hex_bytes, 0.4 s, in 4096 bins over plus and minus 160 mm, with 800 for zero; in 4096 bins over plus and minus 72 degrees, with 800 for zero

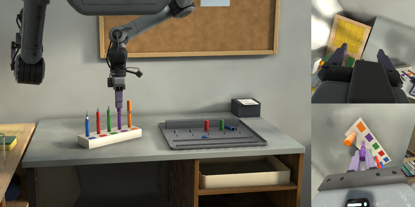R -156 433 1829, -1 100 0, 15 0 -99, 17. L -547 253 1868, -24 90 37, 94 13 30, 94. Base. Camera 579, 0 23 97, 100 0 0

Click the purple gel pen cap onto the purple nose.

80080688E800800800FF8800800800800800800000800800800
